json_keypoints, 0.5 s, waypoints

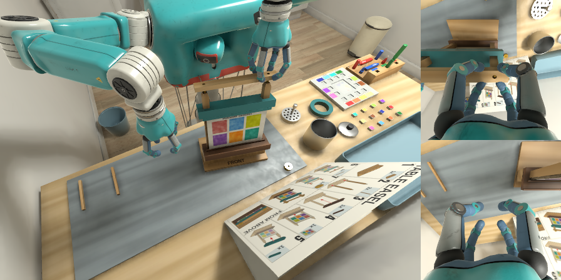R 476 -291 225, 0 -1 -100, 82 57 -1, 38, tips 0 -26 123, 26 0 123, 0 26 123, -26 0 123. L 431 9 317, 19 -3 -98, -56 82 -13, 33, tips 0 24 122, 24 0 122, 0 -23 122, -22 0 123. Base. Camera 772 -273 646, -52 19 -83, 37 93 -2
{"right": {"points": [476.7, -290.8, 345.4, 452.5, -308.1, 225.5, 500.1, -274.8, 225.2], "thumb": [0.0, -25.7, 123.0], "index": [25.9, 0.0, 123.2], "middle": [0.0, 25.8, 123.2], "ring": [-25.8, 0.0, 123.2]}, "left": {"points": [408.1, 12.6, 434.7, 415.9, 31.0, 313.4, 445.7, -12.7, 320.4], "thumb": [0.0, 24.1, 122.0], "index": [24.3, 0.0, 122.4], "middle": [0.0, -22.7, 122.5], "ring": [-22.5, 0.0, 122.6]}, "base": [0.0, 0.0, 0.000]}

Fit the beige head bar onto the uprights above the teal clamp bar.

{"right": {"points": [475.9, -290.2, 345.3, 452.2, -307.7, 225.4, 500.1, -274.3, 225.3], "thumb": [0.0, -25.9, 123.0], "index": [26.2, 0.0, 123.3], "middle": [0.0, 26.2, 123.3], "ring": [-26.1, 0.0, 123.3]}, "left": {"points": [409.3, 13.5, 428.6, 422.0, 24.8, 308.3, 443.6, -6.7, 313.8], "thumb": [0.0, 1.1, 109.4], "index": [-10.7, 1.0, 99.4], "middle": [2.0, 11.3, 99.4], "ring": [11.5, 1.0, 101.6]}, "base": [-0.7, 0.0, 0.000]}
